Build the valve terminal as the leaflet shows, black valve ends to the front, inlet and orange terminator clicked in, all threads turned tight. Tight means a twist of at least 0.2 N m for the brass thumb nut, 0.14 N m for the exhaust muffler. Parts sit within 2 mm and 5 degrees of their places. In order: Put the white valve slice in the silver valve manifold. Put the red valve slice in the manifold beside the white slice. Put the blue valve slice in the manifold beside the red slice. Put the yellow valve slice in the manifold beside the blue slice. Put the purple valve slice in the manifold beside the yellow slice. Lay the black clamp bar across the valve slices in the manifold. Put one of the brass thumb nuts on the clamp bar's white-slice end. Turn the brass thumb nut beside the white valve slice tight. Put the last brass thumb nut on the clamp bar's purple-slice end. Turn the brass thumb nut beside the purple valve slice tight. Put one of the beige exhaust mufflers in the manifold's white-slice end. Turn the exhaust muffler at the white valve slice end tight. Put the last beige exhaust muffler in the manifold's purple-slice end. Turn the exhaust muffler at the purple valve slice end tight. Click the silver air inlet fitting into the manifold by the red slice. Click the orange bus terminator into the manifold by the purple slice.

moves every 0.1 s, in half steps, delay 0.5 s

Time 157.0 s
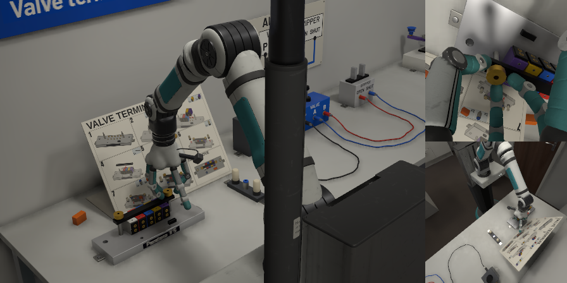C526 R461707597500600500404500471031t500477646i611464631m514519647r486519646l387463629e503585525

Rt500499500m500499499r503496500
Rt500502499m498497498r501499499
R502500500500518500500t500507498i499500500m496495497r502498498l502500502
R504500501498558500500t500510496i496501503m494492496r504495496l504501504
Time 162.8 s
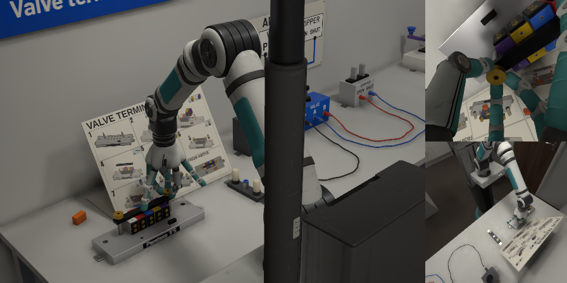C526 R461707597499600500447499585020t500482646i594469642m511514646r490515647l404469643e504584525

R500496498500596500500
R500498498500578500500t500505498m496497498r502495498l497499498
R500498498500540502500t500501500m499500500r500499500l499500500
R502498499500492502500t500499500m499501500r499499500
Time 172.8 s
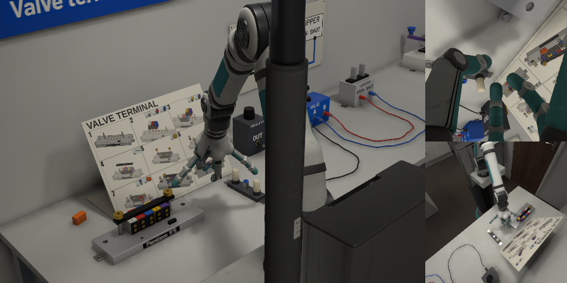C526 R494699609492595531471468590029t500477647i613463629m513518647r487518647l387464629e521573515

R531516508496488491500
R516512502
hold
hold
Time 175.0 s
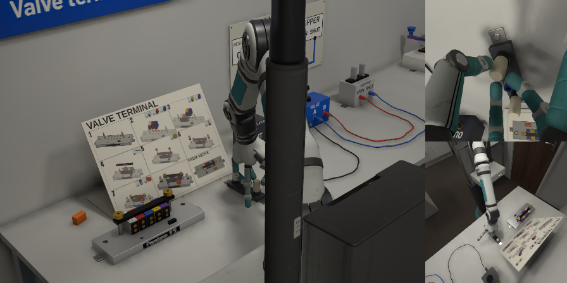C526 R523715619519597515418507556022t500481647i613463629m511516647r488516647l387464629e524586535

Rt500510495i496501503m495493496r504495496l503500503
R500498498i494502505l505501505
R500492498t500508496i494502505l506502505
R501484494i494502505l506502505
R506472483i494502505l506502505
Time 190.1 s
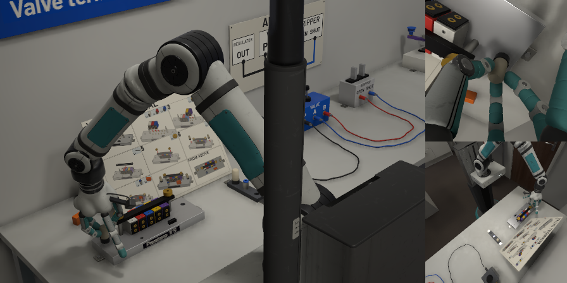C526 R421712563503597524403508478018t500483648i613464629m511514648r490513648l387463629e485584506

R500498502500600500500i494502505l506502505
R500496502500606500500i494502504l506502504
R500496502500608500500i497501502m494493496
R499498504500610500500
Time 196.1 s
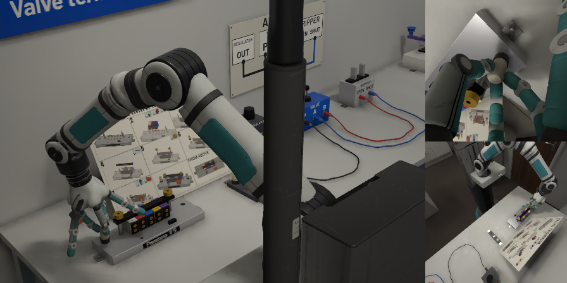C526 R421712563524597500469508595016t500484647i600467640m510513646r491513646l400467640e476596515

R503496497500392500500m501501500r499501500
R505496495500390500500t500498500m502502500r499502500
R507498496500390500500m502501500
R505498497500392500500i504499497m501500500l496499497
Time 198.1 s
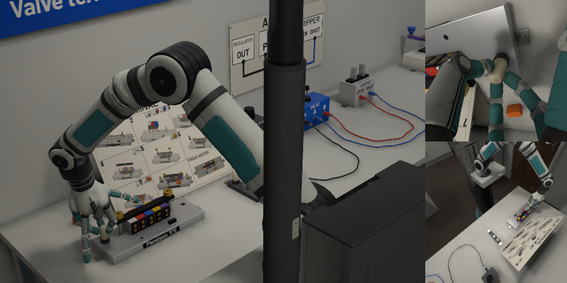C526 R421712563521597512428507569017t500484646i605466636m511513646r491513646l395466636e478592511

R502498499500452502500i503499498m500501500r499501500
R503498497500410500500t500499500m501501500
R503498495500392498500i501500500m501501500r500501500
R505498495500390500500t500499500m502501500r499502500
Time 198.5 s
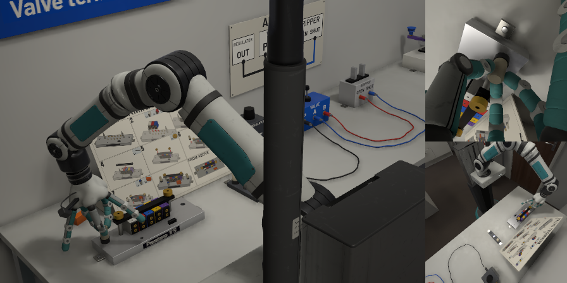C526 R421712563524597497483507598017t500484646i599468640m511513646r491513646l400467640e476596515

R505496497502390500500m501501500
R507496498502392500500
R507498498500396500500t500499500i504498496l496499496
R506498500500404500500t500502500i510496491m499500500r501499500l491498492
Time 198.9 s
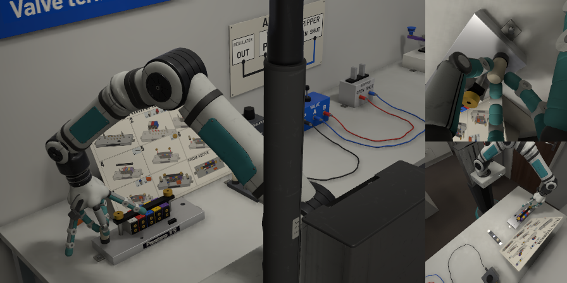C526 R421712563522597509435508576020t500482647i604466637m511515646r489514647l396466637e477593511

R504498499500438500500t500505500m497497500r503496500
R502498499500476500500
Rt500505500m497497500r503496500l498499498
Rt500503498m499499499r501498499
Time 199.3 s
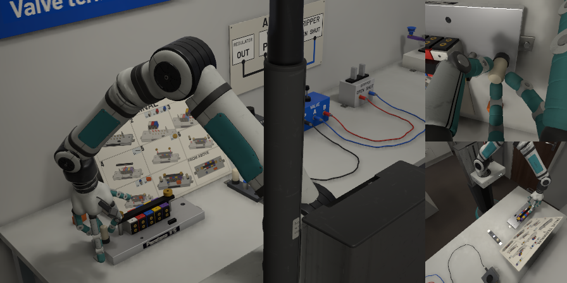C526 R421712563510597522401507514023t500481647i602467638m512515646r489516646l396466637e481587508

Rt500507495i501500499m497497497r503496496l503501503
Rt500511493i497501502m495494495r505493494l506502505
R502498500500506500500i495502505
R502496500500538500500i494502505r505494496l506502505
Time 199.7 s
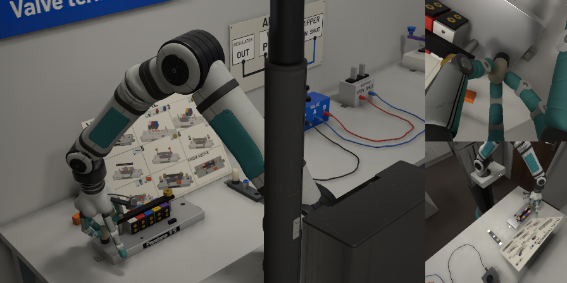C526 R421712563501597524403507476018t500483648i609464632m511514647r490514647l388464629e485584506

R500496500500576500500i496502503l506502505
R498498501500598500500i496501503r504493496l506502505
R500496502502608500500i497501502l506502504
R500496502502610500500i497501502l506502504
R499498504500610500500i499501501l507502504
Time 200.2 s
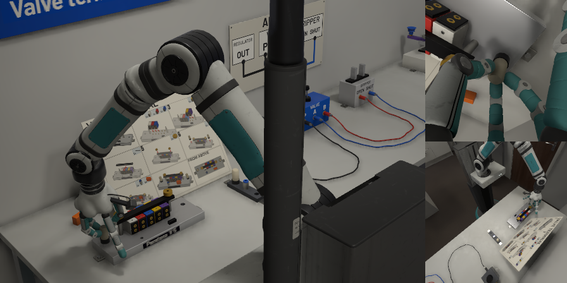C526 R421712563503597524402508482017t500484646i605466636m510514646r491513646l393465634e484585507

R501498504500610502500i498501501l507502504
R501496504500608502500t500509495m495495497r503494497
R501498504500576500500t500504498i499500500m498498499r502497499l500500501
Rt500499500i502499499m501500500r500500499l496499498
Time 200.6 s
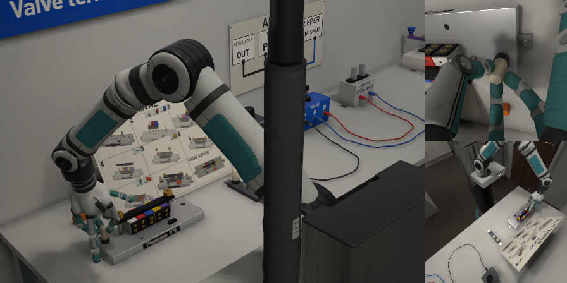C526 R421712563517597518411507544017t500484646i601467639m511513646r491514646l398467638e479589509

R502498499500472502500i502499499m501501500r500501500
R503500497500422502500
R503498497500396500500t500500499m501501500r500501500
R505498497500390500500t500499500m501502500r499502500
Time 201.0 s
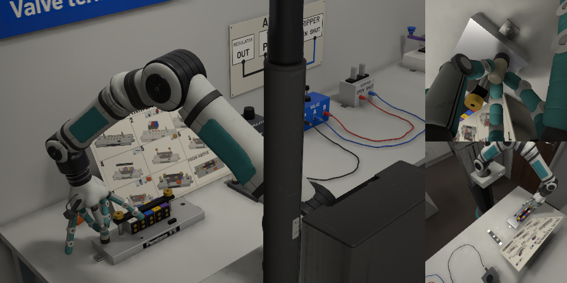C526 R421712563524597500473507596017t500484646i598468641m511513646r491514646l406469643e476596515

R505498497500390500500m501501500
R507498498500392500500m499500500
R507498498500394500500m499499500
R507498498500398500500t500499500i503499497m499500500l496498497
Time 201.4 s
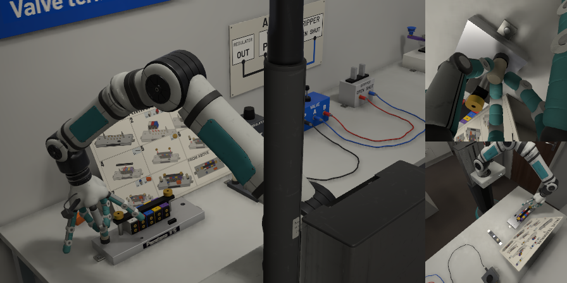C526 R421712563524597503459508591019t500482647i600467640m511514646r490514646l403469641e476595514

R505496497500422500500t500504500i513496489m499499501r501498501l485495488
R504496499500464500500t500505500m500501501r502496501
Rt500506499r502496500
Rt500500499r503495500
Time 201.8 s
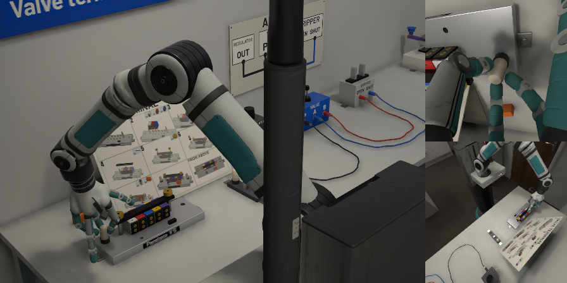C526 R421712563514597519405508531022t500481647i600467640m512515646r489516646l402468641e480589508

R500498500500522502500t500504498i501500499m498497499r502497498l499500499
R500498500501562502500t500508496i497501503m496494497r504495496l503501503
R500500500500592500500t500510495i494502505m495494496r503494495l506502505
R500500500500604500500t500510495i494502505m495494497r503493496l506502505
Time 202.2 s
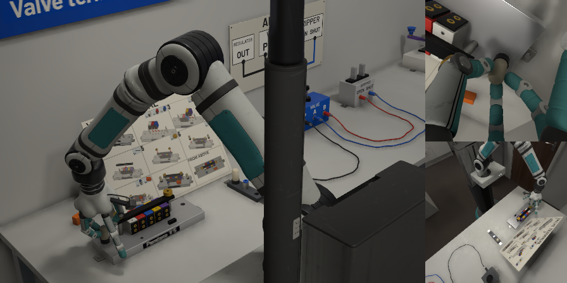C526 R421712563502597524403508476020t500483647i609465633m511515647r489515647l391465633e484584506

R500498502500608500500t500511494i494502505m495494496r503492496l506502505
R500498502500610500500i494502505l506502505
R501498504500610500500i494502504l506502504
R501498504500610500500i494502504l506502504
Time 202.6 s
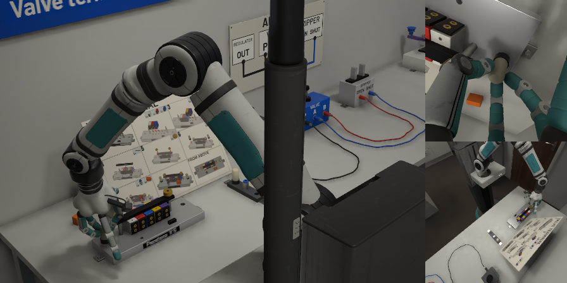C526 R421712563506597523400507498018t500484647i612464630m511515647r491514647l388464630e483585507

R501498504500592500500t500506497i498501501m498496498r502495498l502501502
R501498502500548500500t500501500i503499498m500499500r500499500l497499498
R502498500501496502500t500499500i504499497m500501500r500501500l496499497
R503498497501442502500m500501500
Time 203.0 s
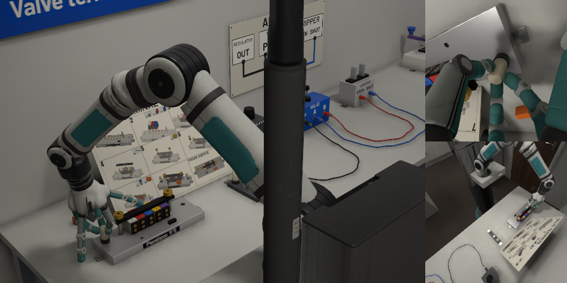C526 R421712563523597509438508578017t500485647i604466637m510514646r491514647l396466637e477594513

R503498497500404500500t500500499i502499499m501501500r500501500
R503498497500392500500t500499500m501501500r499501500
R505498497500390500500t500498500m502502500r499502500
R507496498500390500500m501501500
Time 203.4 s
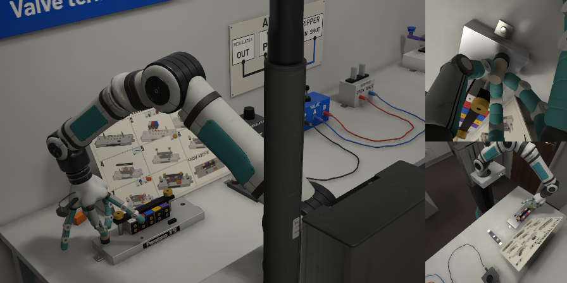C526 R421712563525597496485508599017t500484647i601468639m510514646r491514647l399467639e476597516

R507496498500392500500
R505498497500396500500t500499499i503499497l496498498
R505498497500408500500t500504499i508497493m499499500r501497499l491497493
R504498499500446500500t500506499m498496500r503495499
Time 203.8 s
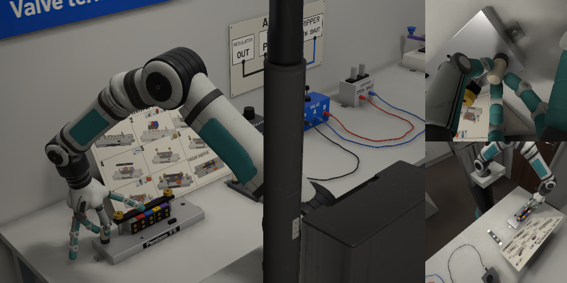C526 R421713563522597510432508573020t500482647i605466636m511515646r490515647l396467636e477593511

Rt500505500i506498495
Rt500499500m498496500r500499500
Rt500503498m499499499r501498499
Rt500507496i498501501m497497497r503496497l502500502
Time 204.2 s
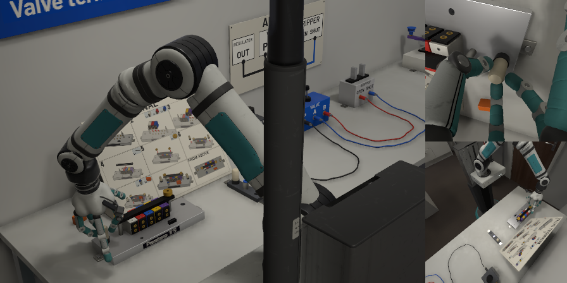C526 R421713563505597524401508491024t500480647i605466636m512516646r489516647l394466635e484585507

Rt500511495i495502505m496495496r505494496l506502505
R502498500500510500500t500508496i494502505m497496497r503495497l507502506
R502498500500546500500i494502505l506502505
R500498500500582500500i492503506l506502505
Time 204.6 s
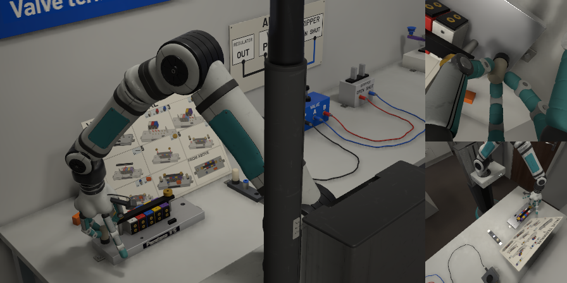C526 R421712563502597524403508476018t500483647i613463629m510514647r490514647l387464629e484584506

R500498502500600500500i495502504m496496497r503494497l506502505
R499498504500608500500t500508496m495495497r503493496l506502504
R499496504502610500500t500509495r503492496l505501503
R501496504502610500500t500510495m494495497
R503498505500610502500l505501503
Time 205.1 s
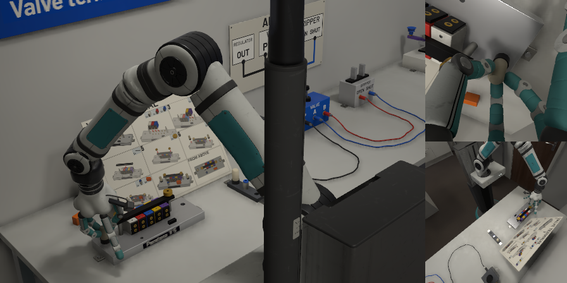C526 R421712563506597523401508491017t500484646i605466636m511514646r491514646l393465635e483585507

R503498505500604502500t500508496m496496497r503494497
R503496503500566500500t500503499m499498499r501498499l501501501
R504496501500520500500t500499500m501500500r500501500l497499498
R502498499502462500500m500501500l497499498
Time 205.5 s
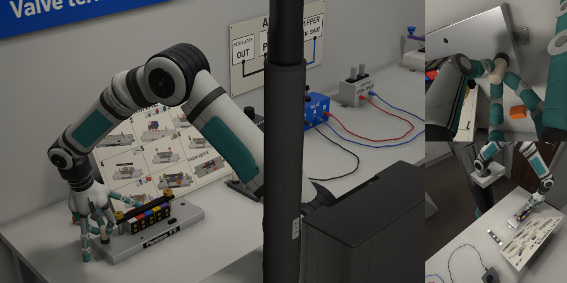C526 R421712563521597513424508565017t500484646i600468640m511513646r491513646l401468640e478592511

R503498497502414500500m500501500r499501500
R505498495500394500500t500500499m501501500
R505498495500390500500t500498500m502502500r499501500
R505496497500390500500t500498500
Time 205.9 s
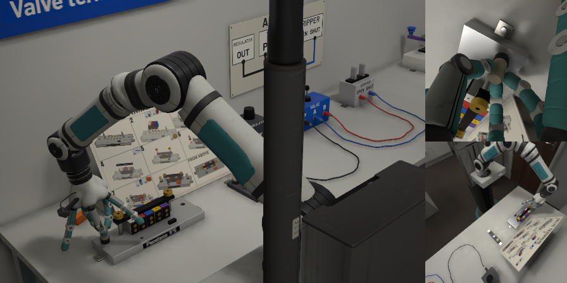C526 R421712563524597496485508599018t500483647i600468640m511513646r491514646l404469642e476597516

R505496497500392500500t500499500
R505498497500394500500t500499500i505498497m499500500r499501500l495499496
R507498498500400500500t500501500i511496491m499500500r500499500l486496489
R506498500500432500500t500505500i512496489m497498500r502496500
